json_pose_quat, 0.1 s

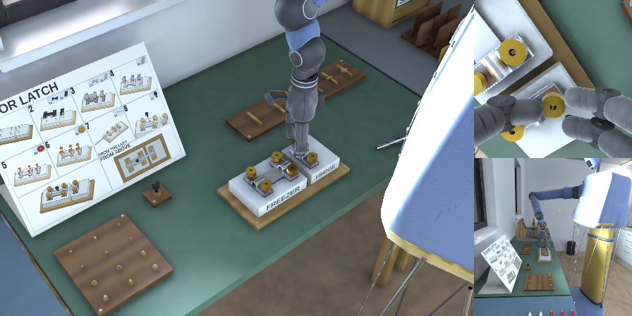R 478 -246 77, 0 1 -100, 52 -86 -1, 18, tips 0 -21 159, 15 20 160, -15 20 160. Base. Camera 48 766 1111, 36 -61 -71, -86 -52 1
{"arm": {"position": [0.478, -0.246, 0.077], "rotation": [0.003, -0.963, -0.268, -0.001], "gripper": 0.018, "thumb": [0.000, -0.021, 0.159], "index": [0.015, 0.020, 0.160], "middle": [-0.015, 0.020, 0.160]}, "base": [0.000, 0.000, 0.000]}

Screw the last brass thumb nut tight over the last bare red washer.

{"arm": {"rotation": [0.000, -0.893, -0.449, -0.001], "gripper": 0.016, "thumb": [0.000, -0.019, 0.159], "index": [0.015, 0.017, 0.160], "middle": [-0.015, 0.017, 0.160]}}
